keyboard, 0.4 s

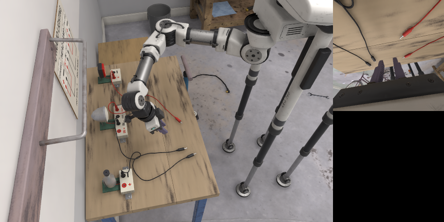R -35 906 617, 44 89 11, -24 0 97, 26. Camera 992, -2 79 61, 100 2 0

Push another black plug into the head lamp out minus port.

> d29 f21 s51 i2 q1 l11
